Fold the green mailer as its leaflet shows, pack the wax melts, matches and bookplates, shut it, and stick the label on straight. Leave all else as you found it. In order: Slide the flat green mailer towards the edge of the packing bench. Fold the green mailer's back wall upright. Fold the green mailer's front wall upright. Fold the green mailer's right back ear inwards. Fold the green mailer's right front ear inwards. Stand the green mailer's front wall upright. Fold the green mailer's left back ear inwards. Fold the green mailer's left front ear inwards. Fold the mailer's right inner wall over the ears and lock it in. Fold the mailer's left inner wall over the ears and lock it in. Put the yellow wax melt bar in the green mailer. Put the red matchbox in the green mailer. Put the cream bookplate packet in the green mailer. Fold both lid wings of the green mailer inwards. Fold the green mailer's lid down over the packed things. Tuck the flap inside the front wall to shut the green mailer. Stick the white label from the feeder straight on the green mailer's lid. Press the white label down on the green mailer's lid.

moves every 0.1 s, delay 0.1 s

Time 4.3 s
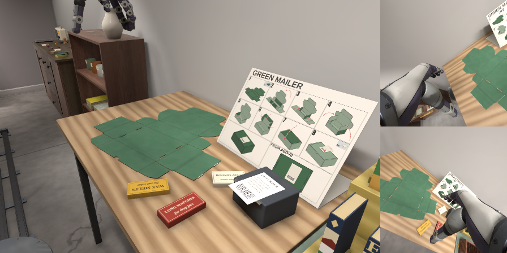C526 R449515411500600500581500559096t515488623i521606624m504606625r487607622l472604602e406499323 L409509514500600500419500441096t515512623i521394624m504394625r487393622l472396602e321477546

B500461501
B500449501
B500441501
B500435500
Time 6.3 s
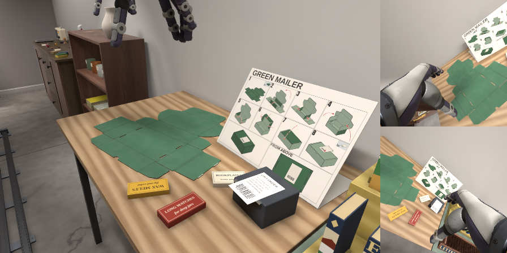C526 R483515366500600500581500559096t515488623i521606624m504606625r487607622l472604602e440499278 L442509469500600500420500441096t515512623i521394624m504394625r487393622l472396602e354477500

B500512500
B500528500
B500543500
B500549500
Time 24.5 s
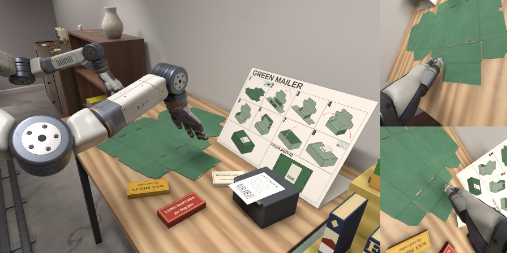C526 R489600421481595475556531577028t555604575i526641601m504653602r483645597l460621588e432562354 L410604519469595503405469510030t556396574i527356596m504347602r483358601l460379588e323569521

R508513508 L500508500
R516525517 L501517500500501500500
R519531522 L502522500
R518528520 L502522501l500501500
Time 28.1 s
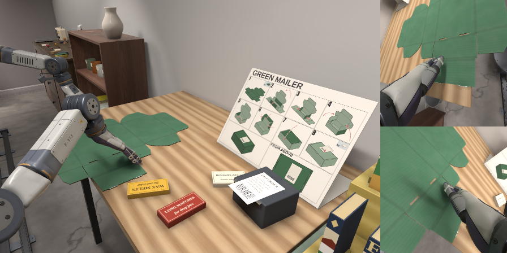C526 R433619418479596480570529565030t555604575i527641600m505655600r483645597l461618591e411588334 L366619520471595509409470528030t556396574i527356596m503346601r483358601l461379588e280547526

R489502492499501501500i500503496 L493501496m504504504
R494502496499501501500i500503496m500495506 L496501498500501501500
R497501498i500502498 Lm504504504
Rm499494506 Lm504504505r500497496
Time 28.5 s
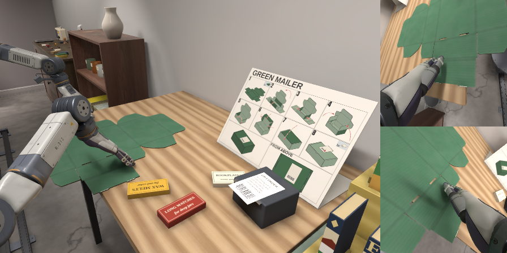C526 R429619416478596481571529564030t555604575i527642599m505656599r483645597l460621588e409589331 L364619519471595509409470529030t556396574i527356596m503346601r482358601l461379588e278542527

Ri500502497 Lm504503504
Ri500502498m499494507 Lm504504505
R500500499i500500499m500492508 L499499499
R500491499i500499501m500492508 L499489499m504505505
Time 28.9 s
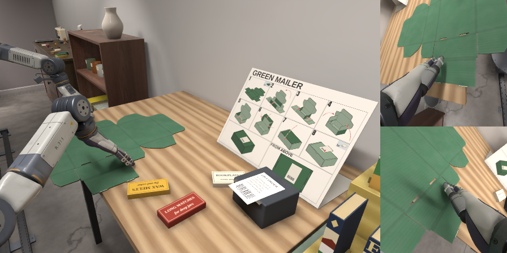C526 R429619416478596480571529564031t555604575i527645595m504655600r483645597l460621588e409589331 L364619519471595509409470529030t556396574i527356596m504346601r483358601l461379588e278542527

R499482499500499501500e509493502 L500480500500501501500m504504505
R497483500503496500500 L502478503499503498500m500501501
R495492502506491498500m500503497 L505484505498505495500m497497497
R493503503509487497500m500505495 L508493507496507491500
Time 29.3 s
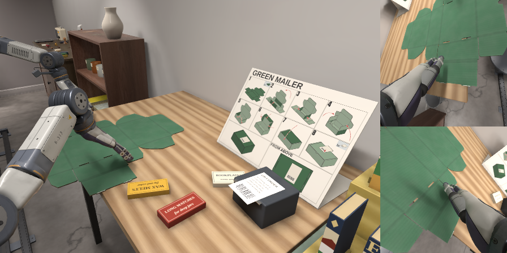C526 R428614416479596482569528567027t555604575i527644597m505647608r483645597l460621588e411587330 L364612519473596509410471532028t556396574i527356596m507350605r483358601l461379588e279535528

R492508504511485497500 L511501510495509487500
R491511503512485496500m500503497 L512506512495511485500m499499499
R490511503512485496500 L512508512495511485500l500501500
R490512503512484496500 L512508512495511485500
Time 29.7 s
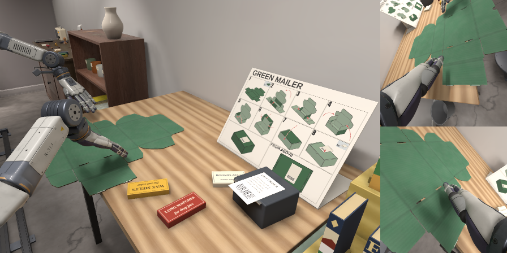C526 R425617418487599493554513583029t555604575i527644597m505652603r483645597l460621588e407588323 L369613523491599505411490545030t556396574i527356596m504347602r483358601l461379588e279529529

R491511504512484497500l500499500 L512508512495511484500
R491512503512484497500 L512508512495511484500l499496495
R492512503512485496500 L512508512495511485500
R491512503512485496500l499504495 L512508512495512485500
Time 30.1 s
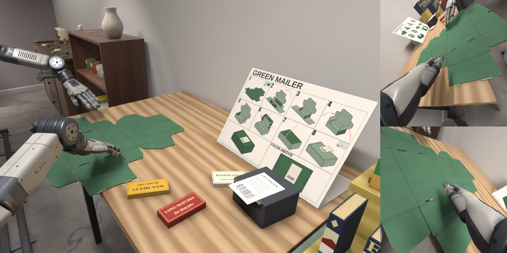C526 R421622419492599507534496594030t555604575i527644597m505653602r483645597l461618591e403587314 L375616527513599497419512558030t556396574i527356596m504347602r483358601l461381590e276544525

R492511503512485497500 L513508512495511485500
R491512503512484497500 L513508512495511485500
R492512504512484497500 L513508512495511485500
R492512504512484496500 L513509512495511485500
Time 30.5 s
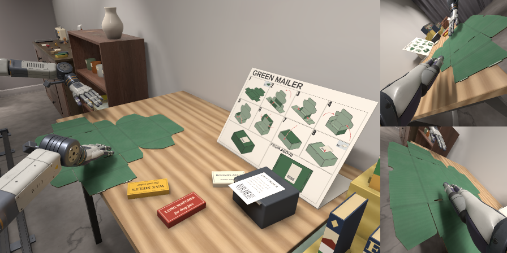C526 R418626421494597522512479597030t555604575i527644597m505653602r483645597l460620588e401584308 L381618532532594487434532568030t556396574i527356596m504347602r483358601l461379588e281562520

R492512503513484496500 L513509512496511485500
R492512503512484497500 L513510511496510487500
R493512503511485497500 L513511511497508490500
R494513503509489497500 L513513510498505494500
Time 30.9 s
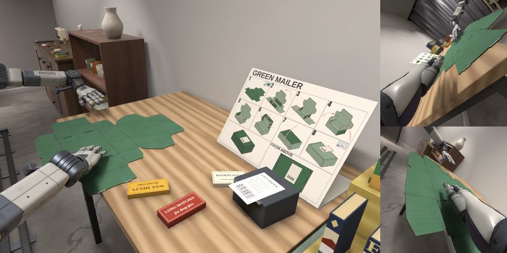C526 R415631423492593536490463592030t555604575i527644597m505653602r483645597l460621588e403581306 L386622536548584475453549574030t556396574i527356596m504347602r483358601l461379588e294573517

R496515502506493498500 L512514509499502497500
R498516501 L509511507
R499515500501498499500 L506506505
R500510501502499498500 L503503502
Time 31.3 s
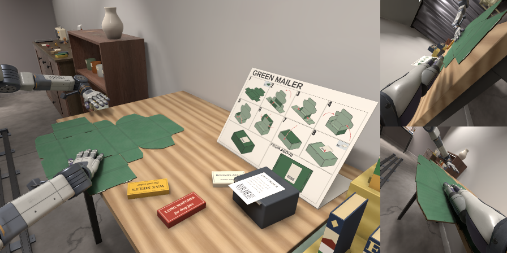C526 R414637424491590542481457588030t555604575i527644597m505653602r483645597l460621588e402584307 L391626539551581472458552574030t556396574i527356596m504347602r483358601l461379588e307576517

R501506501503500495500
R503505502505500492500r500500501l500502497
R504505503507500489500i500499501
R505505503508500487500l500502496
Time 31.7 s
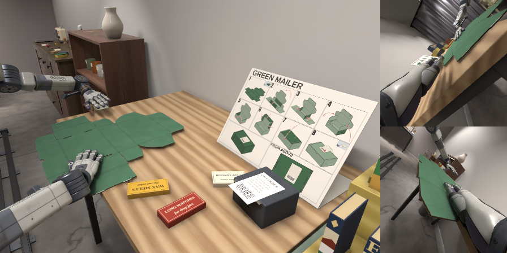C526 R415638425498587549477452585030t555604574i527644596m504654601r482646597l460621587e399586308 L391627539550582472457552574030t556396574i527356596m504347602r483358601l461379588e308576517

R505504503508500486500i500498502m500499502l500502496 L500500501
R505504504508500487500l500502496
R505504504508500487500l500502496
R505504503507500489500m500499501r500497503l500499500
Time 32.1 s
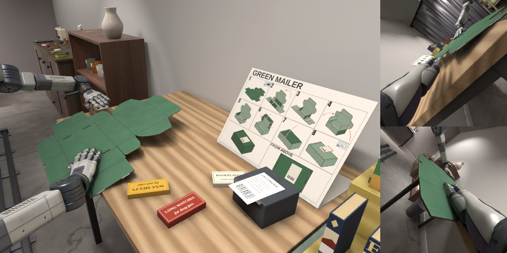C526 R417638427512580559469446578029t555604574i527644596m504654602r482645597l461622587e391591308 L391627540550582472457552574030t556396574i527356596m504347602r483358601l461379588e308576517

R504503503505500491500t501499501m500499501r500499500l499502497
R503503502r500498502l499501498 Ll500501500
Rt501499502r500501499l499502496
hold
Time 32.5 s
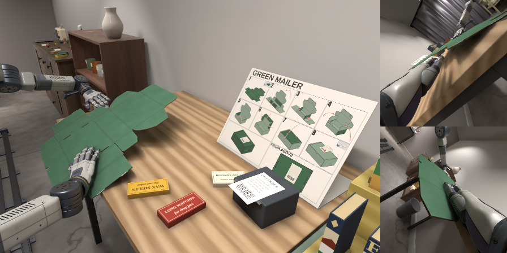C526 R418637428519574565463444574029t555604574i527644596m504654602r482645598l460621587e385595309 L391627540550582472457552574030t556396574i527356596m504347602r483358601l461380589e308576517

Ri500499502l499502496 Ll499496495
Rl500502496
Rl500502496
Rl500502495
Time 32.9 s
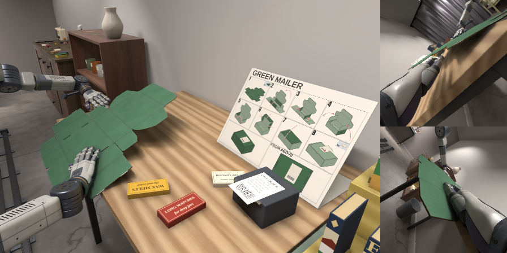C526 R418637428519574565463444574030t555604574i527644597m504654602r482645597l460622587e385595309 L391627540550582472457552574030t556396574i527356596m504347602r483358601l461380589e308576517

Rt501498502i501497503 L501501501
Rl499501498 L501502501
Rl500500501
Rt501499501i500499501l500498503
